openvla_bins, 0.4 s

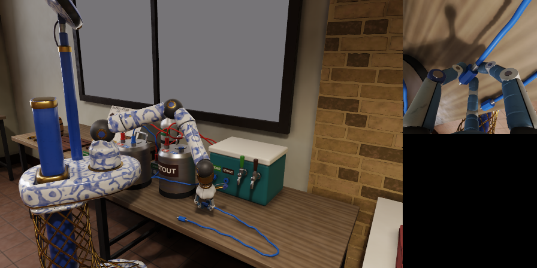R 26 341 1360, 4 77 64, -39 60 -70, 21, tips 0 -15 150, 16 12 147, -14 16 147. Base. Camera 752, 1 -96 -26

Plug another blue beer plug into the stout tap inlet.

192 111 118 150 173 145 12 128 128 128 128 128 128 128 128 128 128 128 128
